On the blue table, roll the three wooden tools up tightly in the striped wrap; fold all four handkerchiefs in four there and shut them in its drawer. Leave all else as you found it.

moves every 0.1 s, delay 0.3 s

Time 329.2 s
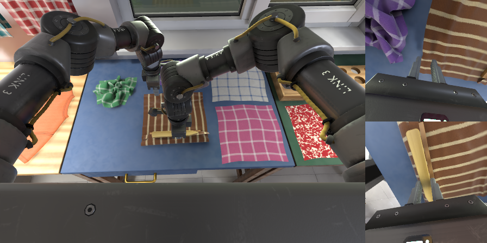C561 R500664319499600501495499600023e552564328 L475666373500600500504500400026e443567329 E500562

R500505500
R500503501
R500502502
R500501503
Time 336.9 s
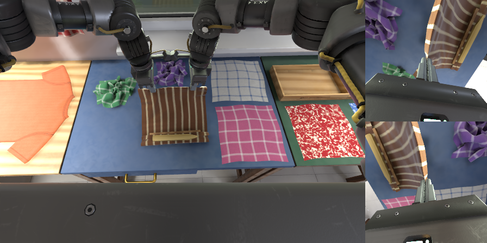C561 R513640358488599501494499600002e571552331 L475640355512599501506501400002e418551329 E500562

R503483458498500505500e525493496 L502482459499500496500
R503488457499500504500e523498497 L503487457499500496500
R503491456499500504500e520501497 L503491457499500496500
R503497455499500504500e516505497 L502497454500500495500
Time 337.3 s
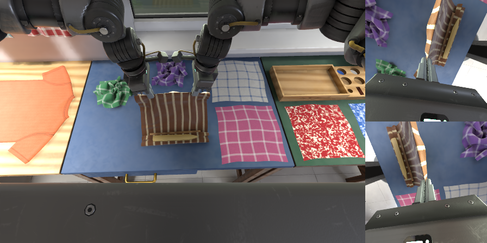C561 R514631343482598500494499600002e582546330 L476631341518598502507501400002e408546326 E500562

R502499456499500505500 L502499455500501495500
R502505455499500504500 L502505455500501495500
R502509456499500504500 L502509457499500496500
R503513458499500504500 L502513457499500496500
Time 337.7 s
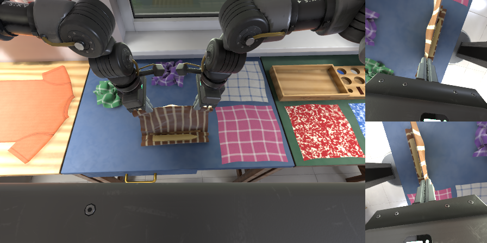C561 R515628326476597500494499600002e590546328 L477628323524597502507501400002e402545324 E500562

R503517459499500504500 L502517459500500497500
R502521461 L502521461500500498500
R502525463e488526501 L503525463500500499500e523513509
R502529466e486529501 L502529465e533496513
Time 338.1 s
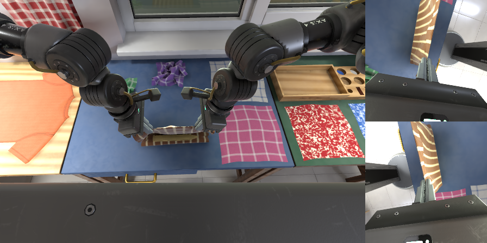C561 R516632309470596499494499600002e593552328 L478632306529596502506500400002e401551323 E500562

R501532469e487534498 L501532470e535495512
R501534474e491538495 L500533475e523517506
R501533479e497538493 L500533480e510535500
R501522488500500500500e501524494 L499522488e502529498
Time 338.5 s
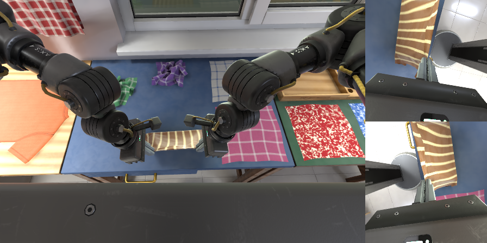C561 R517642295469595499494499600002e589562328 L479642292531595502507500400002e410556326 E500562

L499508495e500511499
L500501499e499501501
Le501500500
hold
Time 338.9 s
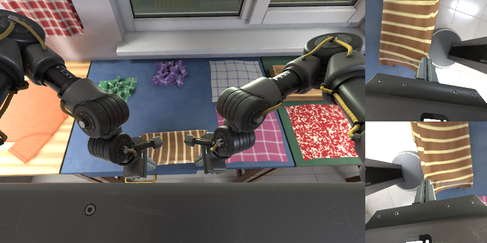C561 R517652288469595499494500600002e587576325 L479652285531595502506500400002e416565327 E500562

hold
hold
hold
L499499501
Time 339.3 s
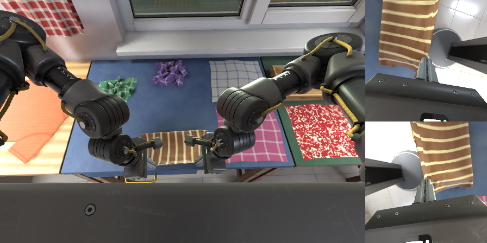C561 R517652288469595499494500600002e586576325 L479652285531595502506500400002e416565327 E500562

hold
R500500500
hold
hold
hold
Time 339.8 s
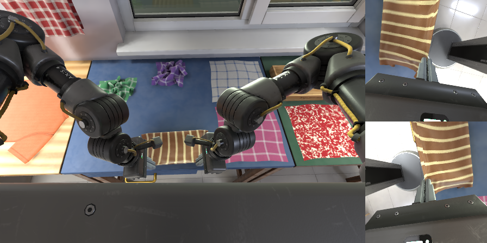C561 R517652288469595499494500600002e587575325 L479652285531595502506500400002e415565327 E500562

R501507497499500500500 L500508496499500500500
R501515494497500500500 L500515493497500500500
R501521492496500500500 L500521492496500500500
R500522492496500500500 L500522493496500499500
R500524494495500500500 L500524495495500499500
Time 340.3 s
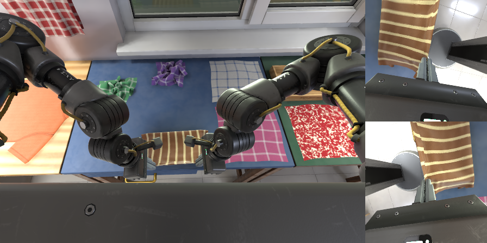C561 R517654287469595498494500600002e587576325 L479654284531595501506499400002e415566326 E500562

R500525496494500500500 L500525496494500499500e483520488
R500522498494500500500 L500523497494500500500e488516491
R501519498494500500500 L499519498494500500500
R501511499 L500511499
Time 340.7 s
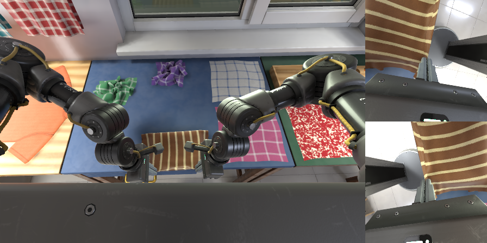C561 R517663285469595492494507600002e591585321 L479663282531595495506493400002e409576322 E500562

R500504499
hold
hold
hold
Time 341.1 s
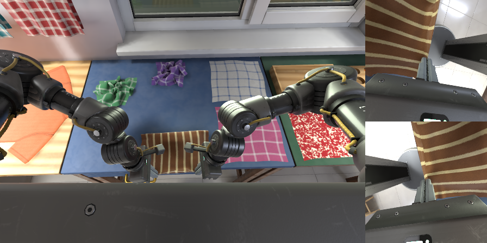C561 R517670284469594485494513599002e594591317 L479669281532594489506486401002e406582319 E500562

hold
R500500499500500500510 L499501499500500500510
R500501499500500500514 L500502498500500500514
R500502498 L500502498
R500502497499500500516 L500501498
R501502494 L500501495499500500500
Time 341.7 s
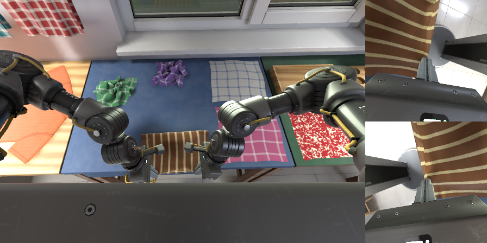C561 R517670284469594486494513599002e594591317 L479670281532594489506487401003e405582319 E500562

R501501492498500500500 L500501492498500500504
R500500491498500499500 L501501491497500500500
R500499492498500499510 L501499492497500500508
R500493496 L500493496499500500500
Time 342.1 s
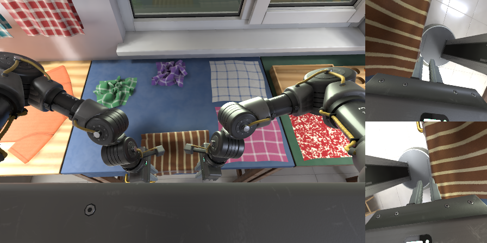C561 R517670283469594485494514599018e594592317 L479670280532594489506486401016e405583318 E500562

R501486500501500500508 L498486500501500500508
R501480504502500501500 L498480504503500500500
R501478506503500500507 L498478506503500500507
R501481512503500499500 L498480512503500500500
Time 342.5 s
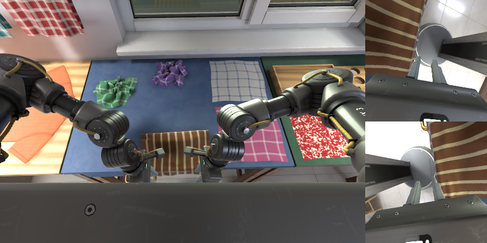C561 R518670280470594483494516598028e593592317 L479670277532594486506483402028e406583318 E500562

R499484520503500499506 L498485520503500501506
R499488531504500499500e500477509 L497489531504501502500e501473508
R498490538504500499507 L498490539504501502507
R498493541504499498500 L498492541504500502500
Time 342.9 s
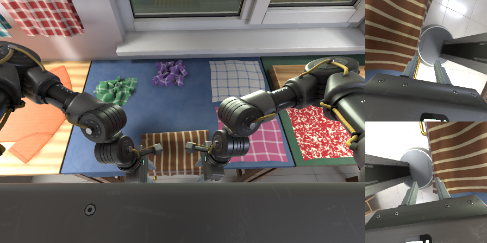C561 R518662282470594486494513599043e592586321 L478662280532594490507487401043e406576321 E500562

R498496540504499498503 L498495540504500502503
R498499538505500498500 L498500538504500503500
R498503535504500497504 L498503536503500504504
R497506534504500496500 L499506534503500504500
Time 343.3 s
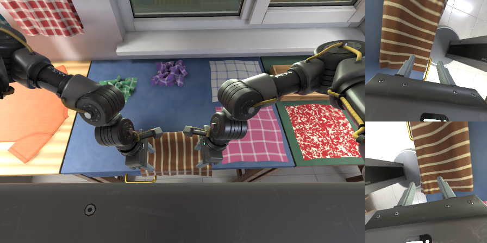C561 R517657296471595491494508600056e592577323 L477657293529595494506492401056e405566323 E500562

R496507532503500496503 L500507533503500504503e510494504
R496507527503500497500 L500507527503500504500
R498506521503500498500 L500505521502500503500
R499504511 L500504512
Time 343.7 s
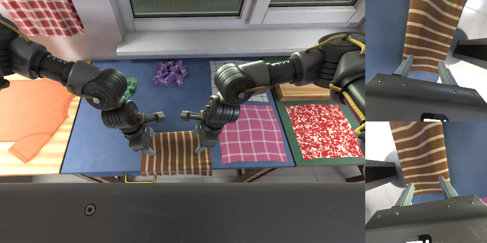C561 R516658311475597496494503600063e590574325 L476658308525597498506497400063e406562324 E500562

R500501504
hold
hold
hold
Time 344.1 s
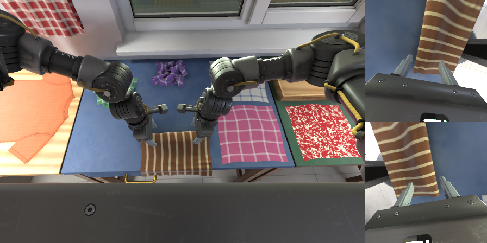C561 R515661319478598499494500600066e587574326 L476661317521598501506500400066e409562325 E500562

hold
hold
L500500499
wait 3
R498504500500500495500 L502504500500500505500
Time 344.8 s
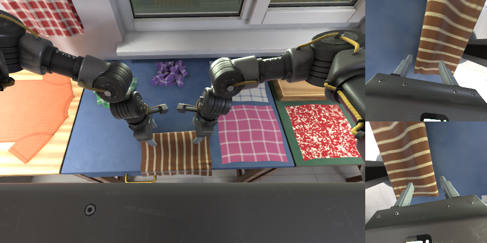C561 R515661319478598499494499600066e588574326 L477661317521598501506500400066e409562325 E500562

R497509500500500491503 L503508500500500509503
R496512500501500488500 L504512500500500511500
R498513500501500489500e464499504 L503513500499499511500
R498512500501499491500 L502512500499499510500
R499511501501500493500 L501510501500500507500
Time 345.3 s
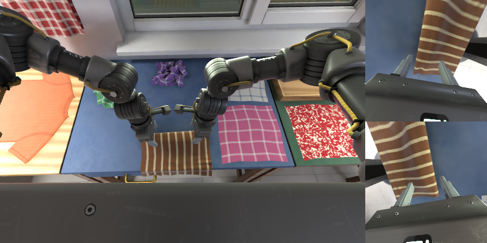C561 R514662319484599499494500600069e582574327 L477662317516599501506500400068e415562327 E500562

R499510501501500495500 L501510500500500505500
R499509500500500497497 L500510500500500503497
R499509500 L500510501
R500509501500500499496 L500509501500500500496
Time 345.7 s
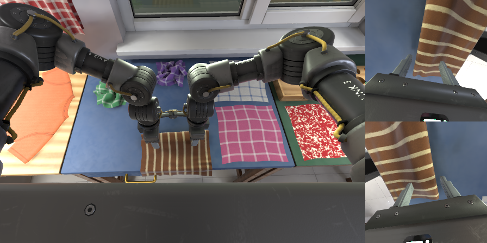C561 R514667319497600500493500600069e571574328 L478667317503600500507500400069e427564329 E500562

R500508502 L500508501
R500507501 L500507501
R500506501 L500506501
R500505500 L500505501
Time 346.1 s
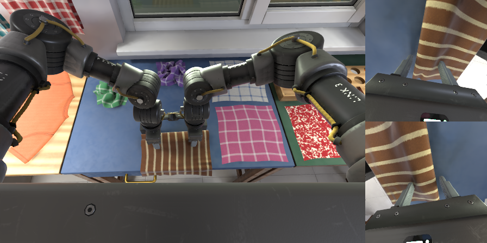C561 R514671320500600500493500600065e568576327 L478671317500600500507500400065e429567329 E500562

R500503500500500501497
L500501500500500500497
R500500500500500500500
R500500500500500500496
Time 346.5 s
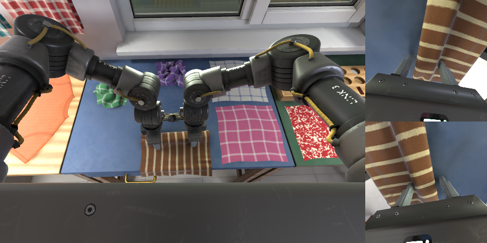C561 R514673320500600500493500600065e568578327 L478673318500600500507500400065e429569328 E500562

L500499500500500500496
hold
hold
R500500500500500500496 L500500500500500500496
